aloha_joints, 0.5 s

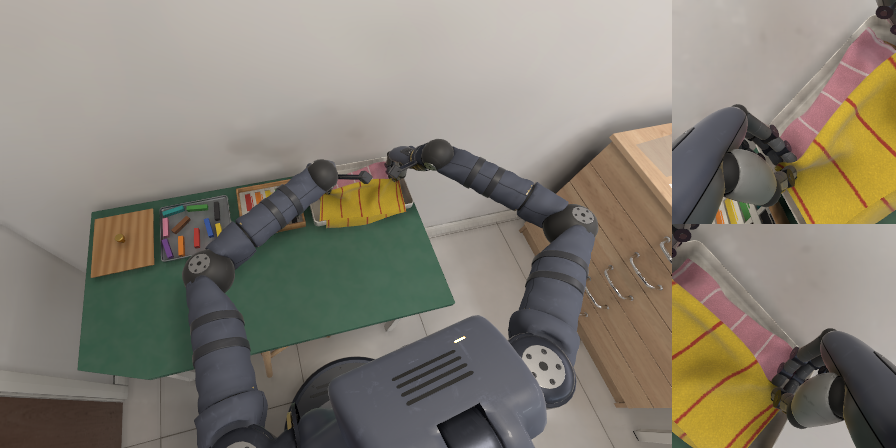R joints 84 52 -88 90 -112 57 -147, 635 -258 93, -4 -1 -100, 98 20 -4, 0, tips 17 44 122, 21 58 125, 4 57 124, -12 54 121, -28 55 109. L joints 81 8 -83 72 53 -69 51, 645 -57 93, -3 1 -100, -96 28 4, 3, tips 15 -42 122, 21 -56 125, 4 -65 124, -13 -57 122, -28 -60 109. Torso joints 587. Base. Camera 111 105 924, 45 -16 -88, -28 -96 3
[1.421, 0.139, -1.449, 1.250, 0.934, -1.212, 0.891, 0.04, 0.015, -0.042, 0.122, 0.021, -0.056, 0.125, 0.004, -0.065, 0.124, -0.013, -0.057, 0.122, -0.028, -0.060, 0.109, 1.471, 0.900, -1.534, 1.579, -1.951, 1.001, -2.562, 0.00, 0.017, 0.044, 0.122, 0.021, 0.058, 0.125, 0.004, 0.057, 0.124, -0.012, 0.054, 0.121, -0.028, 0.055, 0.109, 0.587, 0.000, 0.000, 0.000]

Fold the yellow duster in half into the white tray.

[1.395, 0.058, -1.435, 1.022, 0.964, -1.127, 0.757, 0.00, 0.016, -0.049, 0.119, 0.020, -0.050, 0.123, 0.004, -0.065, 0.124, -0.013, -0.058, 0.122, -0.028, -0.060, 0.109, 1.442, 0.799, -1.534, 1.386, -1.912, 0.961, -2.653, 0.00, 0.016, 0.051, 0.119, 0.021, 0.053, 0.123, 0.004, 0.055, 0.123, -0.012, 0.054, 0.121, -0.028, 0.055, 0.109, 0.587, 0.000, 0.000, 0.000]
